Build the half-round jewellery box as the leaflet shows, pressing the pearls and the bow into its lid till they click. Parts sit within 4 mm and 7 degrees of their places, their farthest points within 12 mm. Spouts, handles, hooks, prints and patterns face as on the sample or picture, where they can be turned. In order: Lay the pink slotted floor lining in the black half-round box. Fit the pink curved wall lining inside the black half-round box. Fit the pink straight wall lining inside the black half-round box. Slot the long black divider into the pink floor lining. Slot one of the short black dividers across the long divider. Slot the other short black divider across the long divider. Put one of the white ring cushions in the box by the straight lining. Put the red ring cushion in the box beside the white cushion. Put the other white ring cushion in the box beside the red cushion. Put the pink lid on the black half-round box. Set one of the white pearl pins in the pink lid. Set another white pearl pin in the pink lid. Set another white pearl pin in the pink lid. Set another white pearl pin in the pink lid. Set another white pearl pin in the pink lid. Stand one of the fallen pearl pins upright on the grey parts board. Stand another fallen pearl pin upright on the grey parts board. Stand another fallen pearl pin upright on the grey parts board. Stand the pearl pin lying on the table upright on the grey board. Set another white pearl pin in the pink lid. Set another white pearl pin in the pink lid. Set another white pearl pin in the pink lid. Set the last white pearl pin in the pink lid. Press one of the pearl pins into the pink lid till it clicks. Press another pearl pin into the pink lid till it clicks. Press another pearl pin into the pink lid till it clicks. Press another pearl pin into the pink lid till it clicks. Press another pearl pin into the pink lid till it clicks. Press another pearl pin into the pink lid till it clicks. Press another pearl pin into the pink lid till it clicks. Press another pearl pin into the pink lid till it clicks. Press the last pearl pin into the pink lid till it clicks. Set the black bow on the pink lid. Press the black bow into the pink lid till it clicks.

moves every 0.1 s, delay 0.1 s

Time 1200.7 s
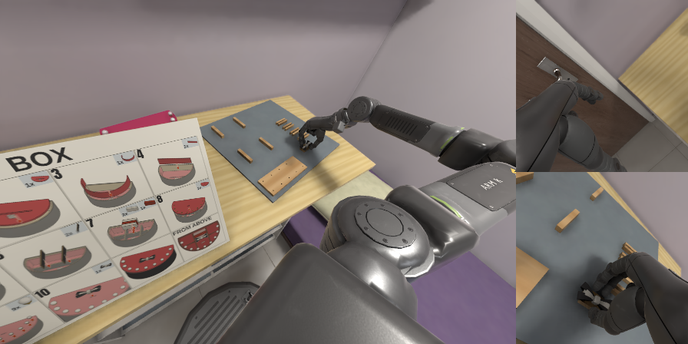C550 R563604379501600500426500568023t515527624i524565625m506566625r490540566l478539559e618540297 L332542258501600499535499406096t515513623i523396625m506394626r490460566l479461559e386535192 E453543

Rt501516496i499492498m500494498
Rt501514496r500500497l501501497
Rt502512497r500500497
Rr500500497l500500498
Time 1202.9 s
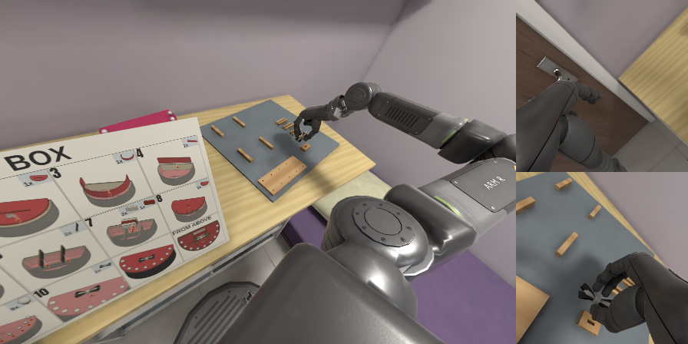C550 R552594377501600500427500568016t515532624i524563625m506564624r490542556l478542551e616538300 L332542258501600499535499406096t515513623i523396625m506394626r490460566l479461559e386535192 E453543

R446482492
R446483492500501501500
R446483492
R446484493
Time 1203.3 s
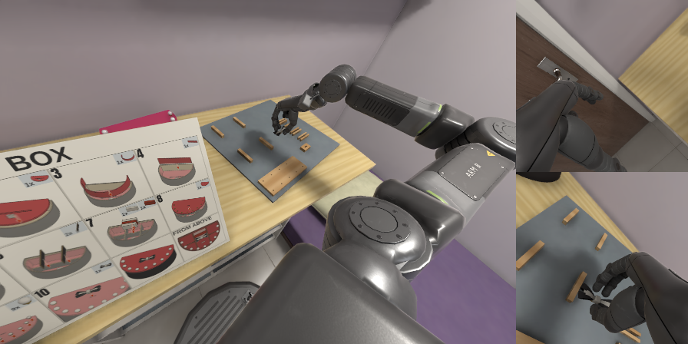C550 R530587374501600500427500569016t515532624i524563625m506564624r490542556l478542551e610540311 L332542258501600499535499406096t515513623i523396625m506394626r490460566l479461559e386535192 E453543

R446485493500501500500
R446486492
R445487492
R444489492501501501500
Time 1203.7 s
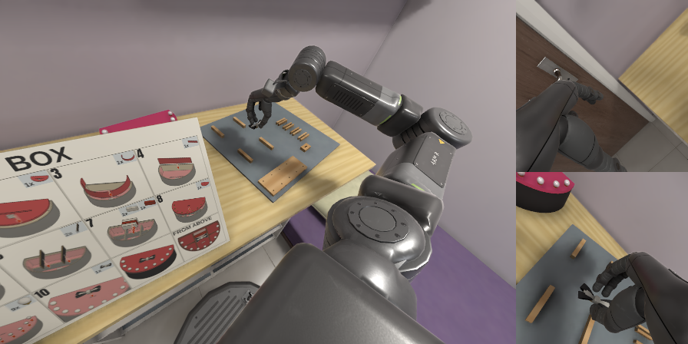C550 R508581372501600500428500570016t515532624i524563625m506564624r490542556l478542551e598547327 L332542258501600499535499406096t515513623i523396625m506394626r490460566l479461559e386535192 E453543

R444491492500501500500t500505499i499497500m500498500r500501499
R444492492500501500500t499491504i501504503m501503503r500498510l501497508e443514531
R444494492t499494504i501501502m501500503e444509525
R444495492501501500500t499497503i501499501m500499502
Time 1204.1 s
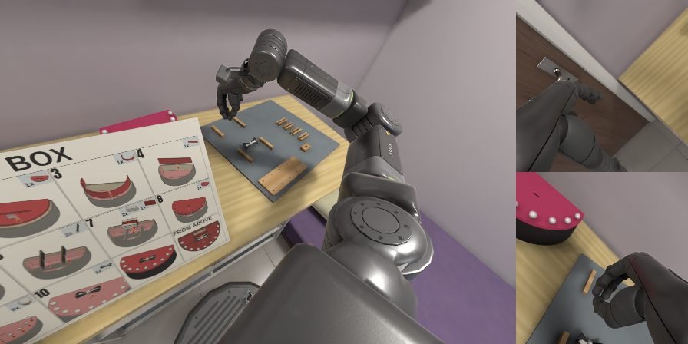C550 R485578368500600500429501571002t516542622i523557624m506559623r490542558l478541553e577555341 L332542258501600499535499406096t515513623i523396625m506394626r490460566l479461559e386535192 E453543

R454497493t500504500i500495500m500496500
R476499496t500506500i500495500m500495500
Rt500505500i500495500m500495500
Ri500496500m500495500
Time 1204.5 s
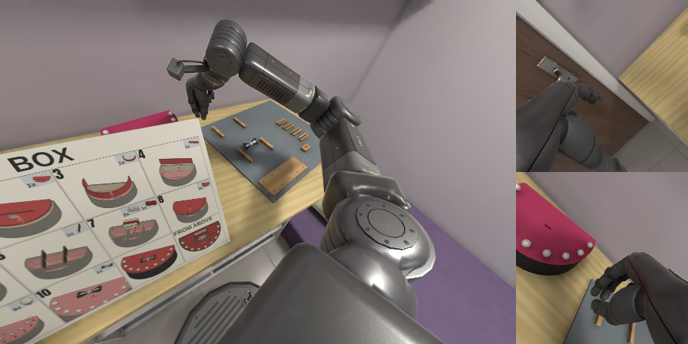C550 R467577366501600500430501571001t515540624i524555626m506557625r490540566l479539559e559557347 L332543258501600499535499406096t515513623i523396625m506394626r490460566l479461559e387535192 E453543

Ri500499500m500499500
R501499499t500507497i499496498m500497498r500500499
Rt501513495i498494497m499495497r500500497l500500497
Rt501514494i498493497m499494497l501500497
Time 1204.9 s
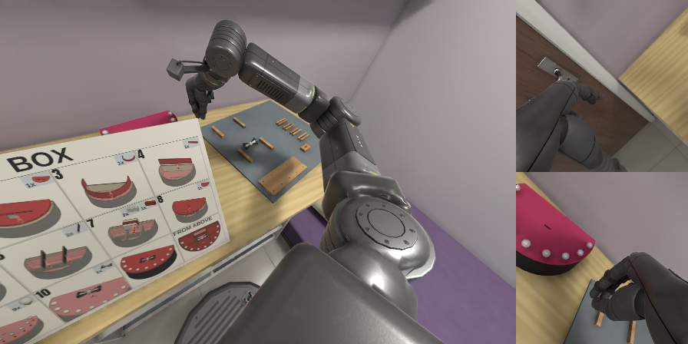C550 R467577366500600500430500571000t515543625i524552625m506553625r490540566l479539559e559557347 L332542258501600499535499406096t515513623i523396625m506394626r490460566l479461559e386535192 E453543

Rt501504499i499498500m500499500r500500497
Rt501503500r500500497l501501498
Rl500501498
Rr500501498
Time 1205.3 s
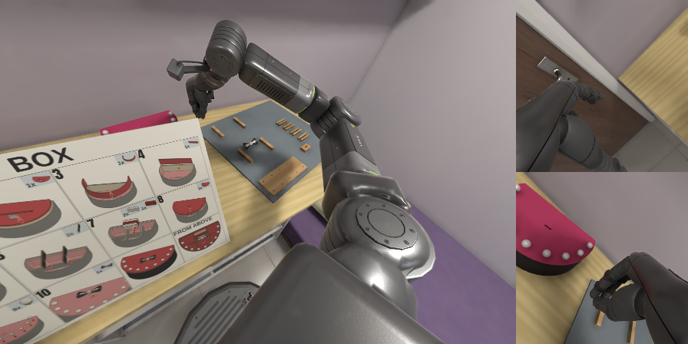C550 R467577366500600500430500571000t515544624i524552626m506553625r490540562l479539556e559557347 L332543258501600499535499406096t515513623i523396625m506394626r490460566l479461559e386535192 E453543

hold
hold
hold
Rr500500501l500500501
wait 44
R501499500
R505500500501500501500t500501499i500499499m500500499
R512503500502500502500t500492500i500506500m500507500r500500502l500500502
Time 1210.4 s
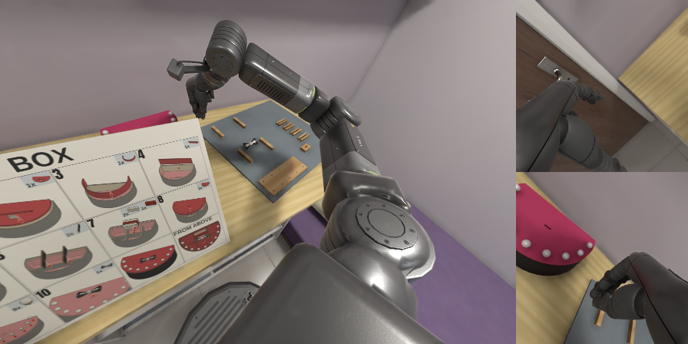C550 R468577366500600500430500571000t515544625i524552626m506553625r490541561l478540555e559557347 L332543258501600499535499406096t515513623i523396625m506394626r490460566l479461559e386535192 E453543

R521506501503500503500t500484500i501515500m500513500
R529509502504500504500t500483500i501516500m500514501r500500502
R538512503506501506500t500488500i500511500r500500502l500500502
R546515504507501507500r500500502
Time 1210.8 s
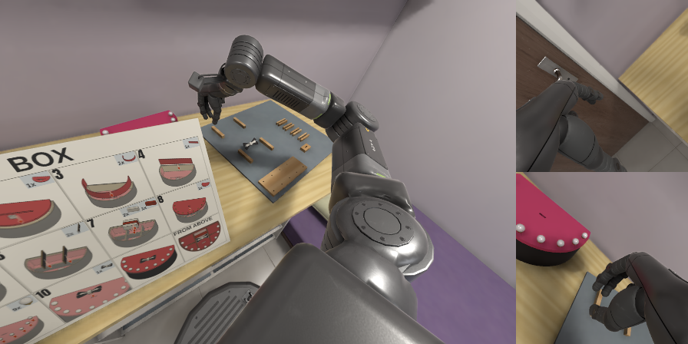C550 R476580367496600505430493571022t515529625i525566626m506566625r490541564l478540557e569557344 L332543258501600499535499406096t515513623i523396625m506394626r490460566l479461559e386535192 E453543

R551516505508501508500
R553516504508500508500r500500501l501499501
R551516503508500508500
R547517503507500507500
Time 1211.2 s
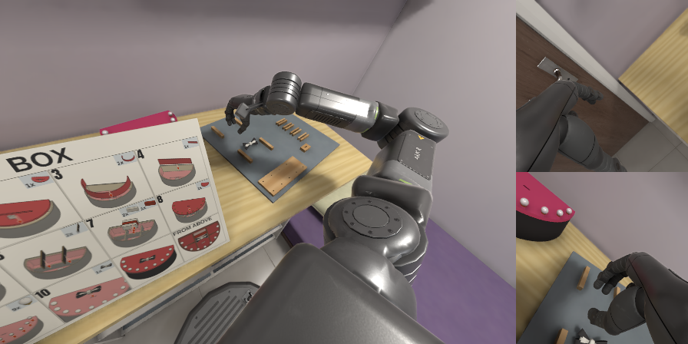C550 R496587370485597517432478570028t515526625i524568626m506568626r490541565l479539559e595549330 L332542258501600499535499406096t515513623i523396625m506394626r490460566l479461559e386535192 E453543

R536519503505500506500e526479467
R525520502503500504500
R512517500502500502500
R504513499
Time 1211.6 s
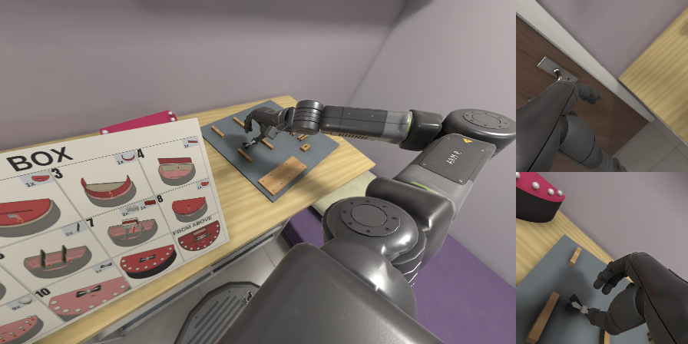C550 R509595372478595523434468568028t515526625i524568626m506568626r490541566l479539559e607539316 L332542258501600499535499406096t515513623i523396625m506394626r490460566l479461559e386535192 E453543

R500506499
R500502499
hold
hold
hold
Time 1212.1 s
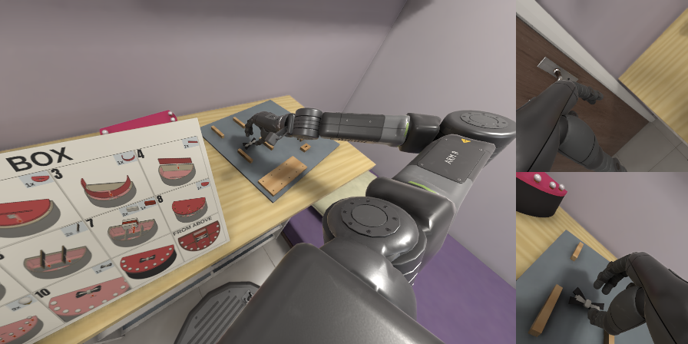C550 R510598372478595524434468568028t515526625i524568626m506568626r490541566l479539559e607539316 L332542258501600499535499406096t515513623i523396625m506394626r490460566l479461559e386535192 E453543

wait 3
R499504501
R498509502499499500500
R497512503
R497512503499499499500
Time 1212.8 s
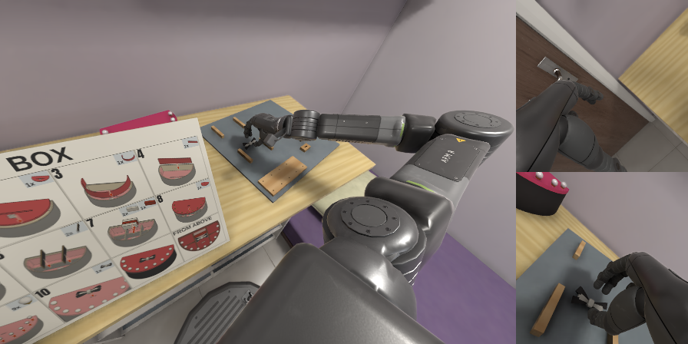C550 R509601372478595522434468568028t515526625i524568626m506568626r490541566l479539559e607540317 L332542258501600499535499406096t515513623i523396625m506394626r490460566l479461559e386535192 E453543

R497510502
R498508501
hold
R500501500
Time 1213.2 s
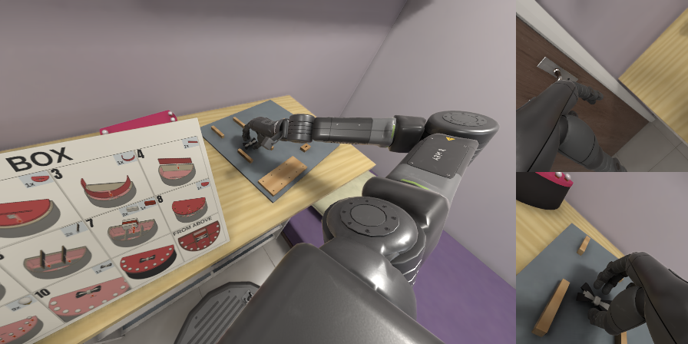C550 R508605373478595522433469568028t515526624i524568626m506568626r490541566l479539559e605542320 L332542258501600499535499406096t515513623i523396625m506394626r490460566l479461559e386535192 E453543

hold
Rt500499500
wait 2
Rt500498500
hold
Rt500501501i500497500m500497500
Rt500503501i500494500m500494500
Rt500504501i500494500
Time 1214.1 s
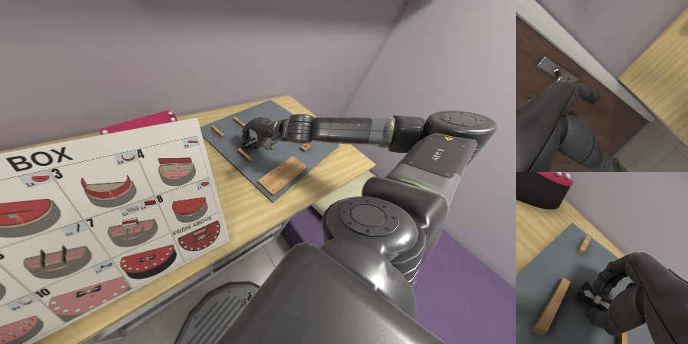C550 R508605374479595522433469568027t515526624i524568626m506568626r490541566l479539559e605542320 L332542258501600499535499406096t515513623i523396625m506394626r490460566l479461559e386535192 E453543

Rt500502499i500498499m500499499
Rt500506498i499497499m500498498r500500499l500500499
Rt501507498r500500497l500500497
Rm500497499
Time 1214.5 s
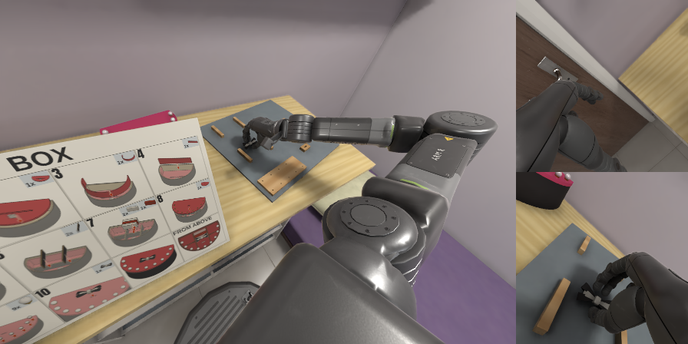C550 R508605374479595522433470568023t515528624i524565626m506565625r490541565l479539559e605542320 L332543258501600499535499406096t515513623i523396625m506394626r490460566l479461559e386535192 E453543

R501500499i500496499r500500497
Rr500500497l500501498
R500500499
hold
